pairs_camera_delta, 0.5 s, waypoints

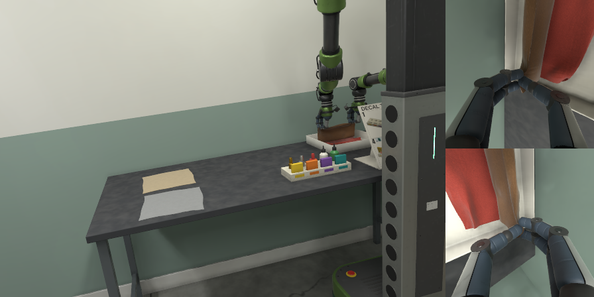R 763 -159 1961, -2 67 74, -25 -72 65, 0, tips 0 -4 141, 12 7 144, -12 7 144. L 568 -125 1923, -3 67 74, 25 72 -65, 0, tips 0 6 141, 12 -3 143, -12 -6 144. Base. Camera 1331, -12 -96 -25

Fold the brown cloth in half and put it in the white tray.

R: position x=+13 y=+43 z=-28 rotation rx=-0.6 ry=+0.1 rz=-0.1 thumb thumb_x=+0 thumb_y=+13 thumb_z=-8 index index_x=+0 index_y=-13 index_z=-6 middle middle_x=+0 middle_y=-13 middle_z=-7 | L: position x=+12 y=+43 z=-28 rotation rx=-0.6 ry=+0.1 rz=-0.3 grip=+1 thumb thumb_x=+0 thumb_y=-16 thumb_z=-9 index index_x=+0 index_y=+10 index_z=-6 middle middle_x=+0 middle_y=+15 middle_z=-7 | base forward=+0 left=+0 turn_left=+0.0
